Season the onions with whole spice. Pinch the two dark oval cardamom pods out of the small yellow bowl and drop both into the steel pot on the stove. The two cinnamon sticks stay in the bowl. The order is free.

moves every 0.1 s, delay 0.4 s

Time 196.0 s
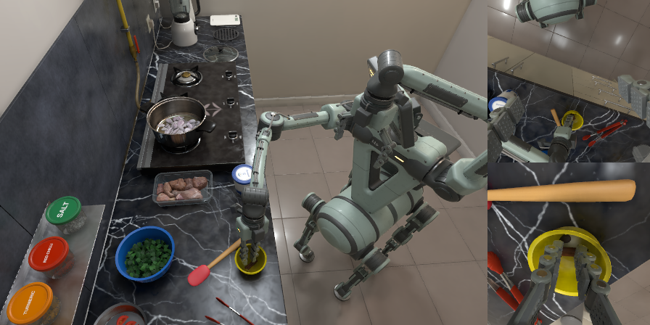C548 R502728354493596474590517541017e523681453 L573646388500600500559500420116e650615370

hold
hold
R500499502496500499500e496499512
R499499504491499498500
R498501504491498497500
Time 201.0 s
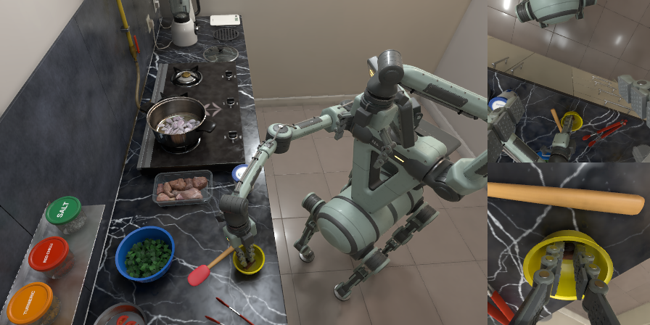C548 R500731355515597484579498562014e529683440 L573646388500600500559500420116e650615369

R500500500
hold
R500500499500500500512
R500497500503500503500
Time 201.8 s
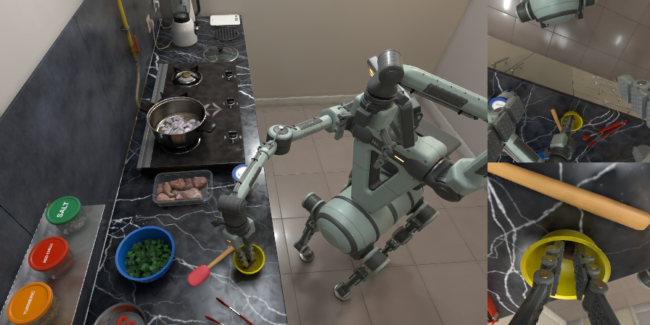C548 R500731355516598485568501574014e529684439 L573646388500600500559500420116e650615369

R499499501511499515500
R500500500511500515500
R500500500510501514500
R500500500507500509500
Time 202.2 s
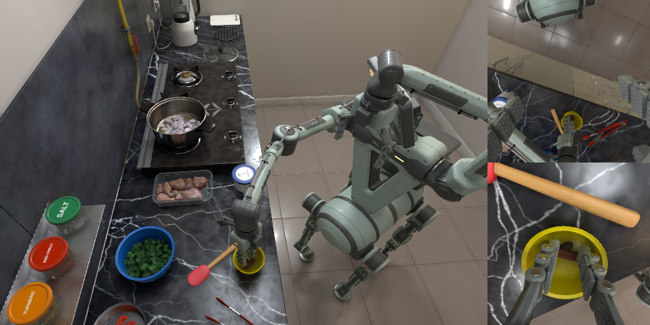C548 R501728355499600498567502574026e533680434 L573646388500600500559500420116e650615369

hold
hold
R500501500500500500495
hold
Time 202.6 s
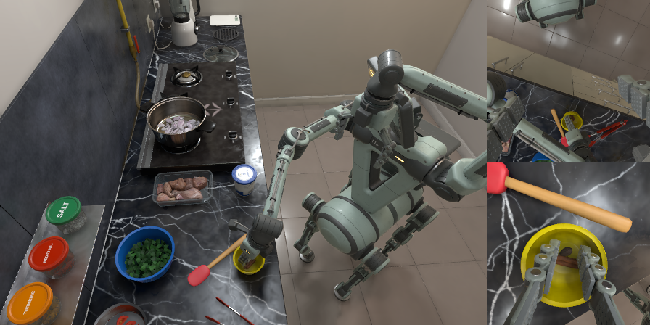C548 R500728355477596515566504575026e541677427 L573646388500600500559500420116e650615370

hold
hold
hold
R499501499502502502500
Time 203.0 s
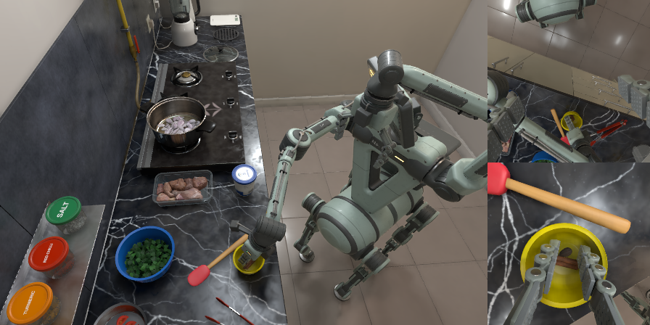C548 R500728355477596516566504575026e541677426 L573646388500600500559500420116e650615369

R499503499507505506500
R500505498508505508500
R501505498506502507500
R500504500504500504500
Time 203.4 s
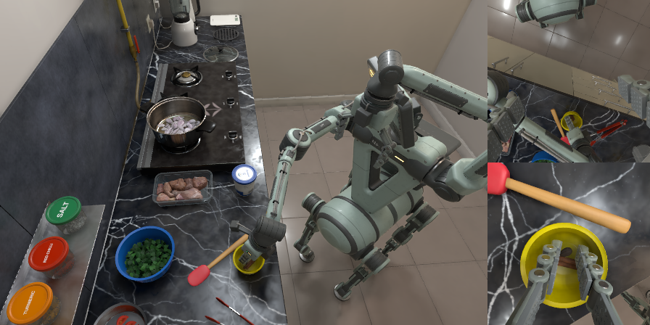C548 R500728355477596516566504575021e541677426 L573646388500600500560500420116e650615369

R501502499502500502500
R502502499
R501503499
hold
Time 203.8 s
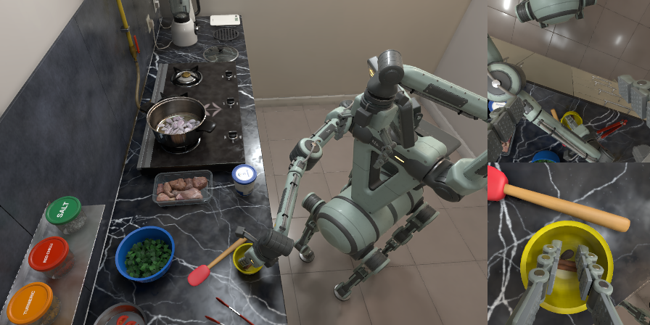C548 R500730355469591527570503572021e549680418 L573646388500600500559500420116e650615370

hold
R500503500500500500492
hold
hold
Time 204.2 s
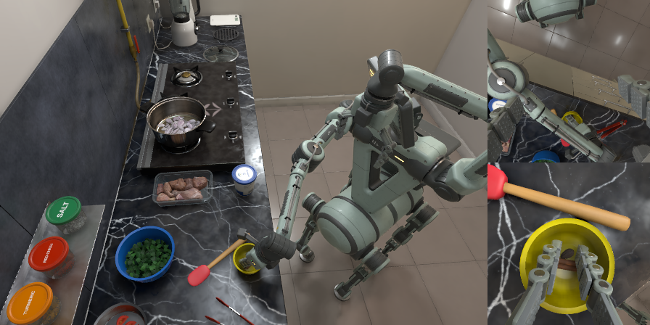C548 R501731354468591528570503571021e550681417 L573646388500600500559500420116e650615369

hold
hold
hold
hold
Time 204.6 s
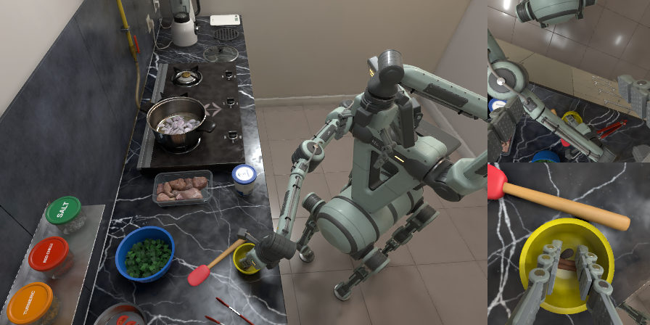C548 R501731354468590528570503571018e550681417 L573646388500600500559500420116e650615369

hold
Re501495500
hold
R499501499499503499500
R499500499498508499500
R500499500498510499500e531517478
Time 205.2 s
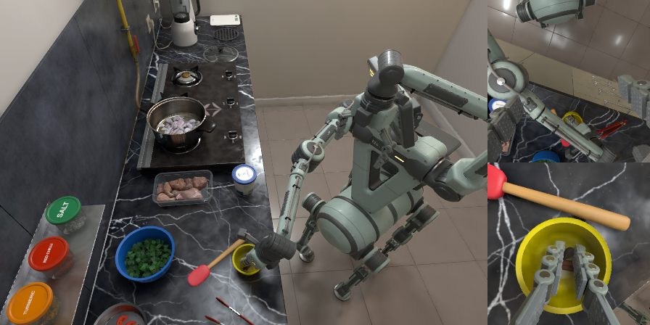C548 R501731354468590528570503571013e550681417 L573646388500600500559500420116e650615369

R502497502496510496500
R502495501492510494500
R497497501491510492500e487494509
R498499499490507492500e466485523
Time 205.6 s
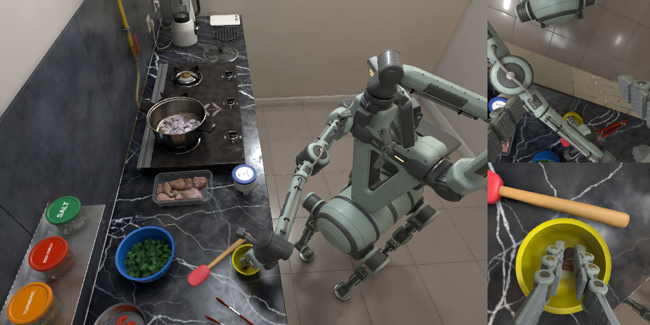C548 R501731355472592529577503564013e558684411 L573646388500600500560500420116e650615369

R498499499489505492500
R499498500487505491500
R500499500486505490500
R500499500486503490500
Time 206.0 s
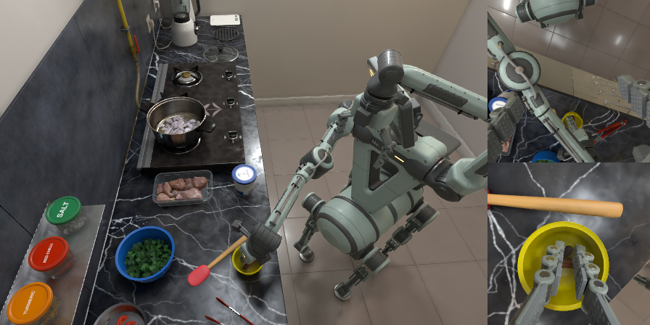C548 R501730355484596522584502554013e557683412 L573646388500600500559500420116e650615369

R500500501486502490500
R500501501486501491500e474503533
R499501501488500492500
R499501500493500495500
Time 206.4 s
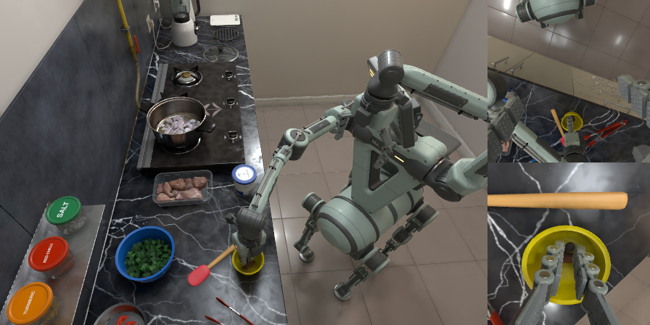C548 R500729355498600502588501547013e539678428 L573646388500600500559500420116e651615369

R500501500
hold
hold
R499501501495501497500
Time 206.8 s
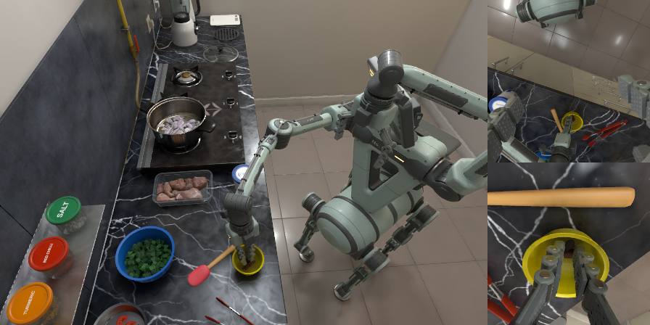C548 R500729355510598483589499546013e528680443 L573646388500600500559500420116e651615369

R499502502489501494500
R499503503488501494500
R500503502490501495500e488508523
R500503500494501497500
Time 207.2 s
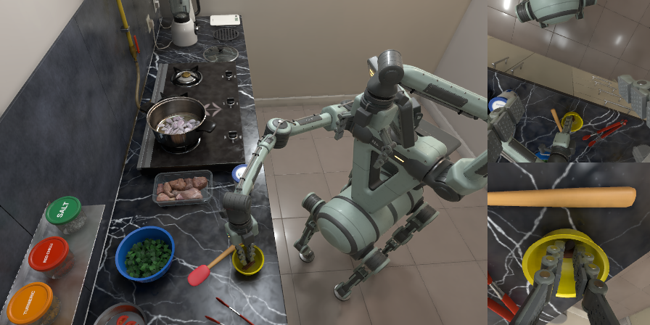C548 R500730355511598482589499546013e528680443 L573646388500600500559500420116e650615369

R500503500
R500503500
hold
R499502500501500500496
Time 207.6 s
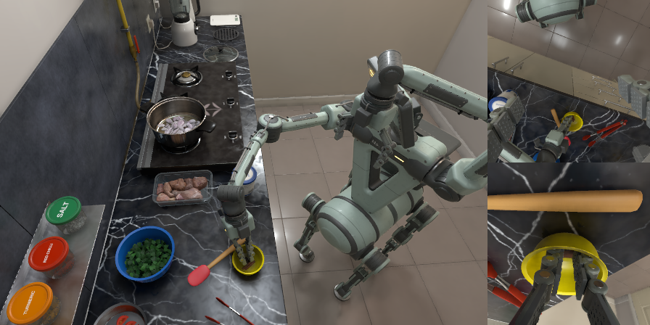C548 R500731356518592466590499544013e522684454 L573646388500600500560500420116e650615369

hold
hold
R500502501
hold
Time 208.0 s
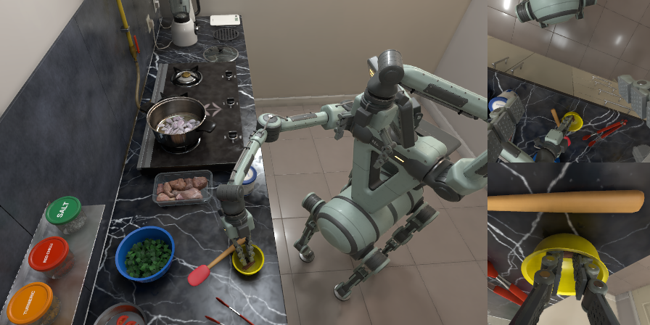C548 R500731356518592465590499544013e521684455 L573646388500600500559500420116e650615369

hold
hold
hold
R499501498
